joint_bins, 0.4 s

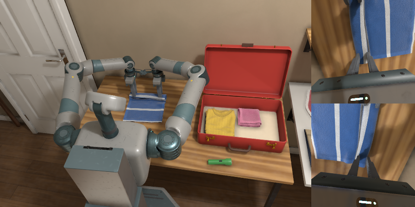R joints 97 19 -107 80 101 -78 -30, 682 -87 803, -2 0 -100, 100 -3 -2, 26. L joints 101 19 -112 79 105 -74 -35, 683 95 803, -3 0 -100, -100 3 3, 26. Torso joints 574. Base. Camera -578 -393 2050, 67 19 -72, 15 -98 -11

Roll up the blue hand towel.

120 112 134 77 153 98 93 66 116 110 136 68 152 93 88 66 128 128 128 128
